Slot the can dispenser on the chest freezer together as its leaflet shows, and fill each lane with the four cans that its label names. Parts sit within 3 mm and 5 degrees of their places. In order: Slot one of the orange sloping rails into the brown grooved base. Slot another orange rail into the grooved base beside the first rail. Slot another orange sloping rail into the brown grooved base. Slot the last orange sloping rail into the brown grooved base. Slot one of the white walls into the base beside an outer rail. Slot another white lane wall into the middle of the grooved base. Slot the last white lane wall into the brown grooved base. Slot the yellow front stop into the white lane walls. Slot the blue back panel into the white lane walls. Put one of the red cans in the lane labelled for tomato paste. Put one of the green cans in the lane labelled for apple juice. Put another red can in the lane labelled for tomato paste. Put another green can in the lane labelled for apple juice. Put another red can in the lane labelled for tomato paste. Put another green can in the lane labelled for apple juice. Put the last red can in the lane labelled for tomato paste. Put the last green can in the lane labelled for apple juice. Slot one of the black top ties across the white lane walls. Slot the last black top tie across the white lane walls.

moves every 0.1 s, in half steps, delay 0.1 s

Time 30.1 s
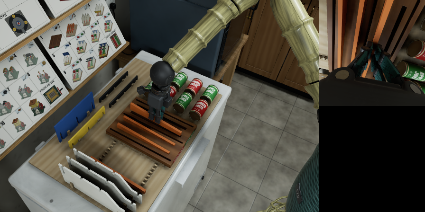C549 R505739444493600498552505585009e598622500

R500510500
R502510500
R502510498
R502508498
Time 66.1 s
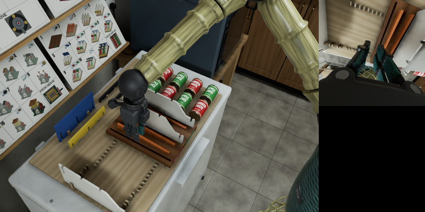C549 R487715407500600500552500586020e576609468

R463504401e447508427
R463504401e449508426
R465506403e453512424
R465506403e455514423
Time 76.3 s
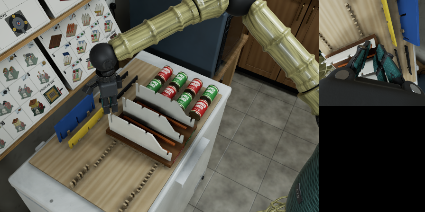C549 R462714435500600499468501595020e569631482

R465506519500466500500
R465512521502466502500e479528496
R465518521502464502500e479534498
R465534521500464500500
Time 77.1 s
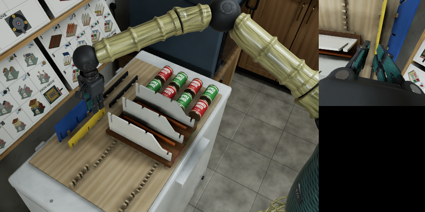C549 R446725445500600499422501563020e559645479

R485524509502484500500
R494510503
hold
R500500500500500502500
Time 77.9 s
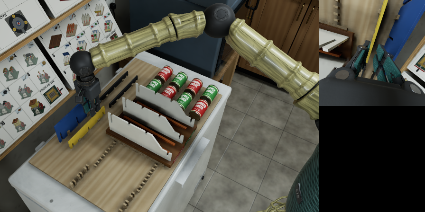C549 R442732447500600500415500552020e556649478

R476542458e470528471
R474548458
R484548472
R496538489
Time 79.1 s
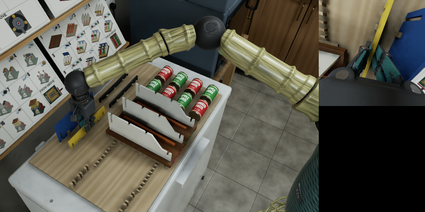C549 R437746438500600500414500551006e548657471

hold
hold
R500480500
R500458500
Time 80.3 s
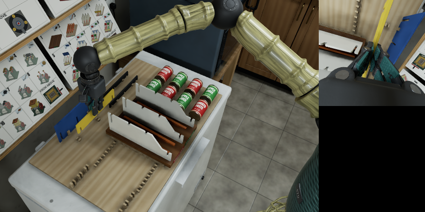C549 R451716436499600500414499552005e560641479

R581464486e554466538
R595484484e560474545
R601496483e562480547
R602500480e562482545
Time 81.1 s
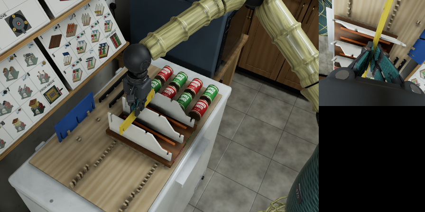C549 R491709429499600500414499552005e586629496

R602500482e557494534
R602502480e555496532
R600502481e553500531
R595506484e548502527
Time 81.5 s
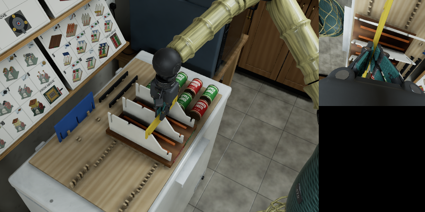C549 R513710425499600499415499552005e599627504

R575528488e533510522
R553550490e513516516
R529564494e496522511
R511562496e487520507
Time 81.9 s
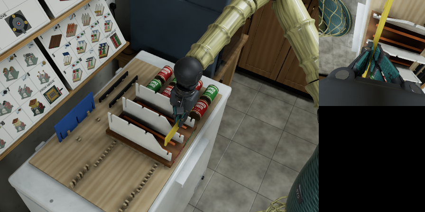C549 R528717423500600499415500552005e606629509

R506548497
R502530498
hold
R500502500
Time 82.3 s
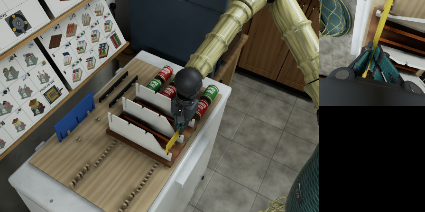C549 R528726423500600499415500552005e604632510

hold
hold
R500504500
R500510500
R500512500
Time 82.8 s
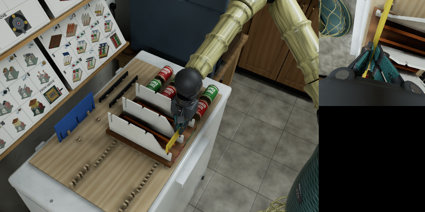C549 R528727423500600499415500552005e604633510

R500512500498498500500
R502512498
R502514500500500500500
R500520500
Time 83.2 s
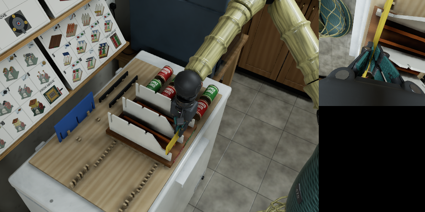C549 R528729423500600498414501552005e603634510

R500524498
R500524498e488514502
R500524498
R500524500
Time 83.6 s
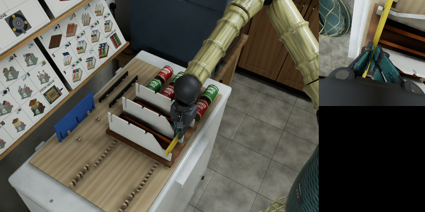C549 R528734423500600499414501552005e601635510

R500522500
R500518498
R500514498
hold
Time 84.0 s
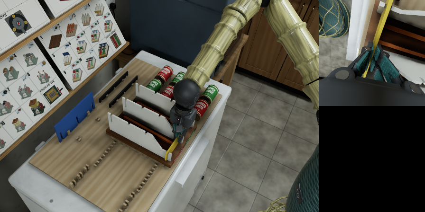C549 R528739423500600499414501552005e599637510

hold
hold
R502500500500500500514
hold
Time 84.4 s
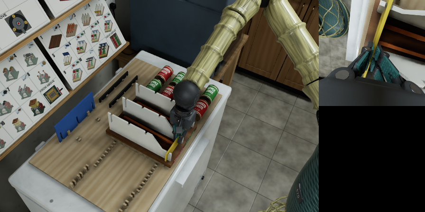C549 R528740423500600499414501552005e599637510

hold
hold
hold
hold
R500480498
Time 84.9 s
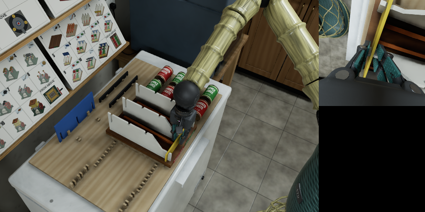C549 R529740423500600499414501552020e599637510

R500458498
R500442498e521486502
R500436498e523486504
R500430500e522480500
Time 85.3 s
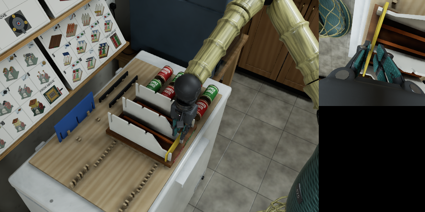C549 R528731423500600499414500552020e602635510

R498428500e522476498
R492434500e516480497
R480444504e507484495
R452466515e488490488
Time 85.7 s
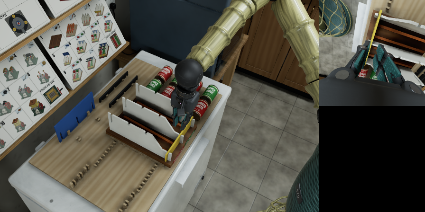C549 R527716423500600499414500552020e606630510

R425488523e468498482
R408500528e455504478
R400504532e451506477
R400504532e448506473
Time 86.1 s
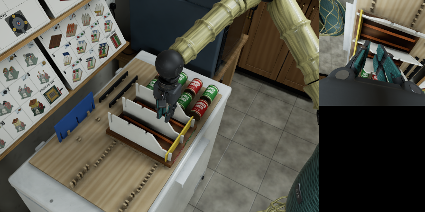C549 R511713428501600498414501552020e601630507

R400504532e448508471
R398504532502500502500e445510470
R398504532e443514468
R398504532e443516466
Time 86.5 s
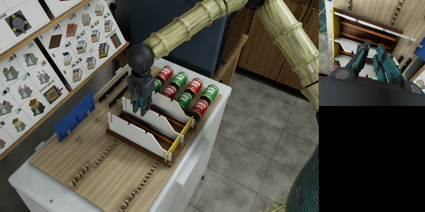C549 R489714436501600499414501552020e589631500

R398504530e442516464
R398504530e441518460
R400506532e441522458
R400508532e439528457
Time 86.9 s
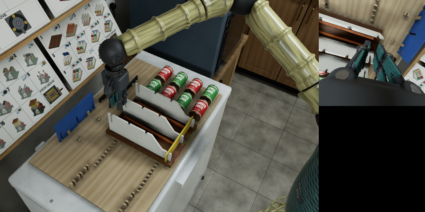C549 R469714442501600499414502552020e576635492

R398508532e436530451
R398512530e433538448
R402514529e434540443
R415516527e441538446
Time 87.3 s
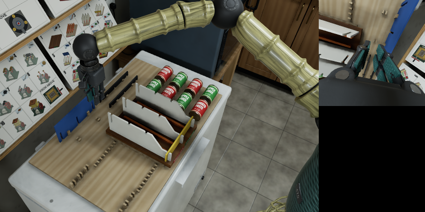C549 R448716449501600499414502552020e562642482

R431512522e452536452
R452508515e465528464
R471506508e479516478
R487502505e490506490
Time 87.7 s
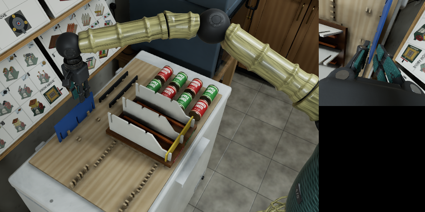C549 R432719454501600499414501552020e551650471

R496500501502500502500e498502498
hold
hold
R491514485
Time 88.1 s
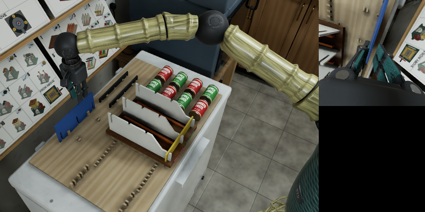C549 R431719454500600500414500552020e549651470

R482528471
R476546458
R476552458
R484550472
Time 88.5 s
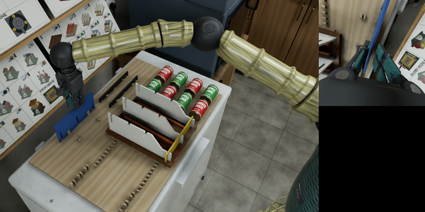C549 R427726448500600500414500552020e546654465

R494540489
R500524498
R500510500
R500502500
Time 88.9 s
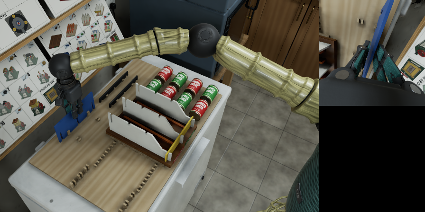C549 R425734446500600500414500552020e543659462

hold
hold
R500498500500500500480
hold
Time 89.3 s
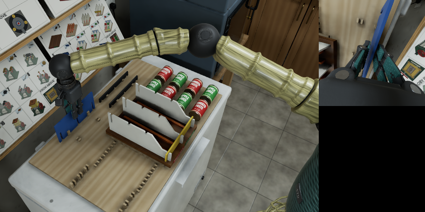C549 R425734446500600500414500552020e543659463

hold
hold
hold
hold
R502480498
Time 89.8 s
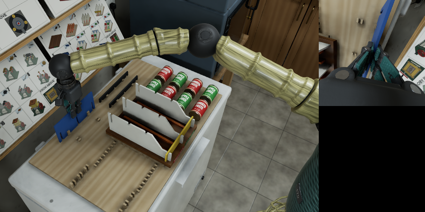C549 R425734446500600500414500552006e543659462

R502460498e504488501
R502442498
R504440499
R511438502
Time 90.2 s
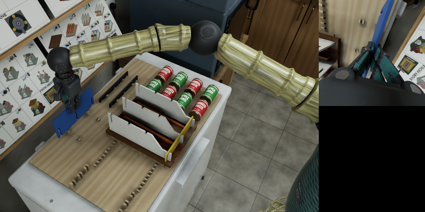C549 R425725446500600500414500552006e544656463

R525440505
R551446511e544454547
R576452514e565450571
R589454517e574450577
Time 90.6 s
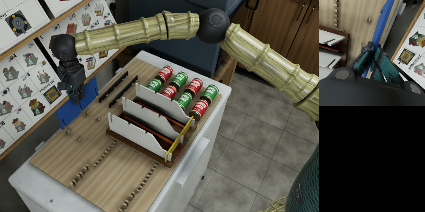C549 R431715447500600500414500552006e549648467

R591454519e577454573
R591456519e576460567
R591458517e575466563
R591460519498500498500
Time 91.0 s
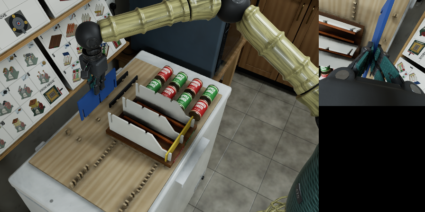C549 R453704451499600500414499552006e566637483

R589464519
R578480515
R563498510e550498539
R542512506
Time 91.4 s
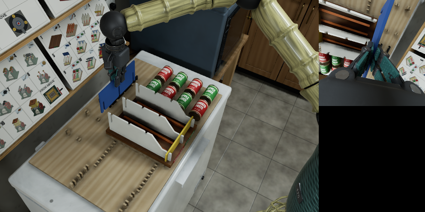C549 R469698454498600499414499552006e582631495

R523518506
R511510502
hold
hold
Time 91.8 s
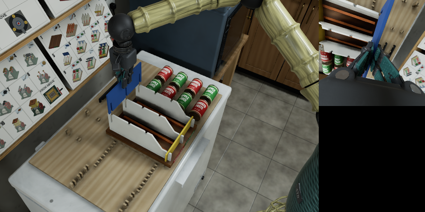C549 R475701456500600499414500552006e587632500

hold
R498504498
R497508496
R499508496
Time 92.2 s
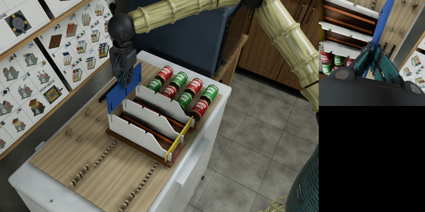C549 R475702456500600499414500552006e587632500

R502508498
R502512498
R500518498
R500522498
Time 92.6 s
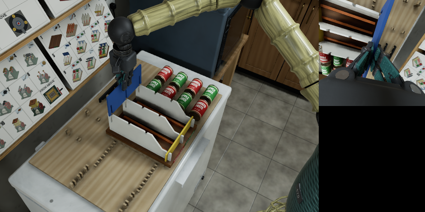C549 R475704455500600499414500552006e586633500

R500526498
R502532498e497516507
R502536498e497518507
R500536500e495516505
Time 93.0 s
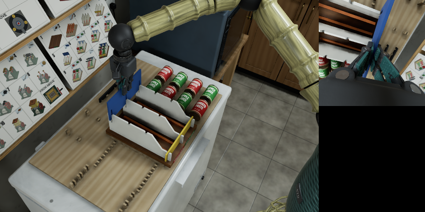C549 R475710455500600499414500552006e585635500

R500532498
R502534498
R502534498
R500534498
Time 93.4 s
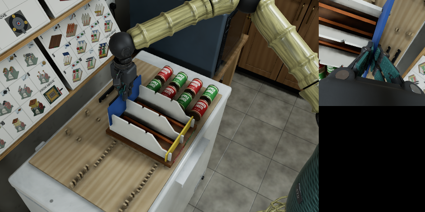C549 R475719455500600499414500552006e584638501

R500532498
R500530498
R500524498e497516507
R502520498
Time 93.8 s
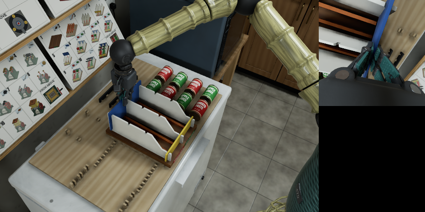C549 R475726455500600499414500552006e583640501

R500514500
R500506500
R500500498
hold
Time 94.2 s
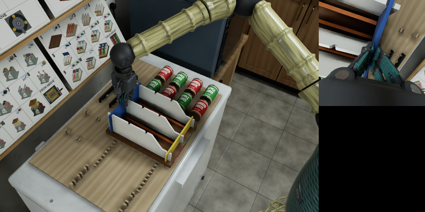C549 R475729455500600499414500552006e582642502

hold
R502500498500500502514
hold
hold
